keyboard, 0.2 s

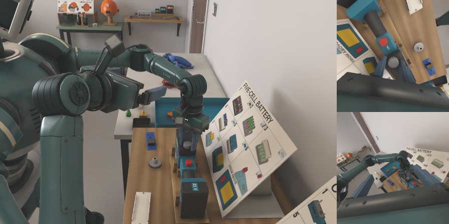R -58 234 517, 43 26 86, 87 12 -48, 110. L 84 525 680, 0 100 0, -77 0 64, 35. Base. Camera 1511, 2 51 86, 100 -4 0

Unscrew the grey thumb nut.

L> e26
